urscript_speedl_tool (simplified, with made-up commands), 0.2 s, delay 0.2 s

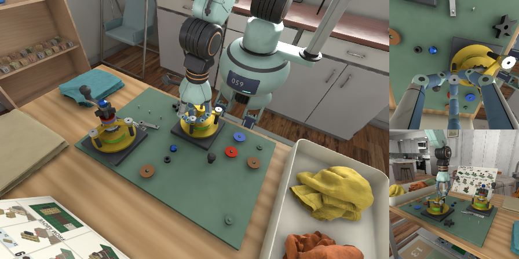R 27 431 431, -1 100 1, 76 0 65, 19, tips 0 -16 146, 15 8 146, -16 9 146. Base. Camera 553, 6 75 66, 100 -8 0

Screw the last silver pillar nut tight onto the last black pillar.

speedl(in_tool([0.000, 0.002, 0.005, -0.20, 0.05, 0.85]), a=5)
rq_move(245)
set_thumb([0.000, -0.040, 0.025])
set_index([0.056, 0.034, 0.035])
set_middle([-0.059, 0.027, 0.030])
set_base([0.000, 0.000, 0.00])
